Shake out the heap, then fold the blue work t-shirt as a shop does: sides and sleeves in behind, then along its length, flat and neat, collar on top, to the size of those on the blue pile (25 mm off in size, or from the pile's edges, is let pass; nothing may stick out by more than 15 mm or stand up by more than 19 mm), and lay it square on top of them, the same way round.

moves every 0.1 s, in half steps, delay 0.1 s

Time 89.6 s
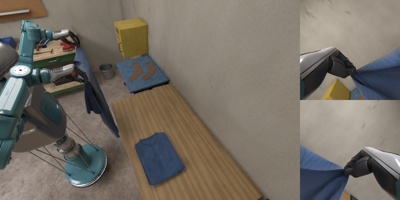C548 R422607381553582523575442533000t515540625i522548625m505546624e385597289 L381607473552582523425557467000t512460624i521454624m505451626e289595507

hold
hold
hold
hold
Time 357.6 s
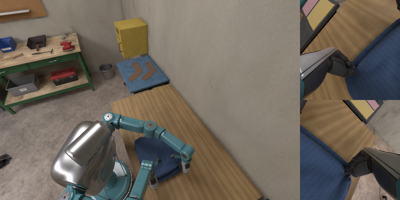C548 R501765306487594532537534413000t515541625i521549625m504547625e468688251 L551765329482589542465454582000t515461626i522449626m503450625e498714374

Lt506456476
hold
hold
Li497528485
L500502500
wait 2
R502500499 L502502496497500500500
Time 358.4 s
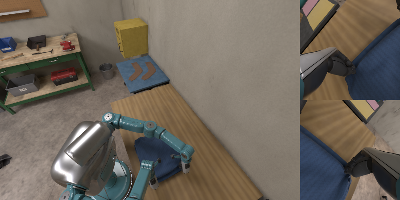C548 R501765306487594532537534413000t515541625i521549625m504547625e468688251 L551765329482589542465454582000t515459625i521448626m503451624e498714374

R503500498 L504500495496500498500
R505500496 L504500492496500498500
R505500496 L505498494496500498500
R504500495 L504498492496500498500
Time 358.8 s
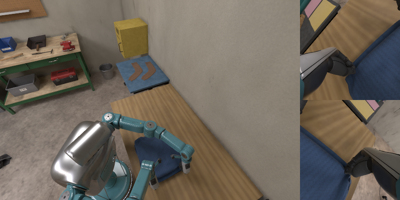C548 R502765306487594532537534414000t515541625i521549625m504547625e468688251 L552765328483590540465457583000t515459625i521448626m503451624e498714374

R504500495 L504500495496500498500
R504500495 L504500495494500499500
R506500495 L505500494493500498500
R505500494 L504500492
